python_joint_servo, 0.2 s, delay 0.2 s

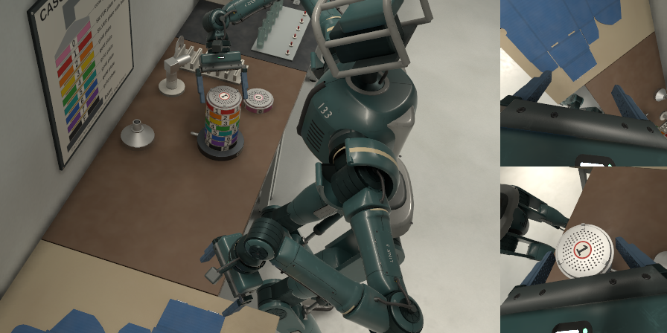R joints 104 72 -109 115 -45 66 -76, 356 -190 947, -19 68 -71, 96 26 0, 110. L joints 121 106 -96 123 -86 93 -132, 335 447 1014, 36 -8 -93, 45 -86 25, 110. Torso joints 337. Base. Camera 344 1127 2141, -4 -67 -74, -100 -3 9
right.servo_j([1.809, 1.257, -1.907, 2.010, -0.787, 1.148, -1.318])
right.gripper.move(0.110)
left.servo_j([2.116, 1.842, -1.669, 2.141, -1.498, 1.628, -2.301])
left.gripper.move(0.110)
torso.move(0.337)
base.move(0.000, 0.000, 0.000)

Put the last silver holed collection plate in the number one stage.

right.servo_j([1.867, 1.262, -1.850, 1.955, -0.767, 1.285, -1.303])
right.gripper.move(0.094)
left.servo_j([2.116, 1.840, -1.669, 2.141, -1.498, 1.628, -2.299])
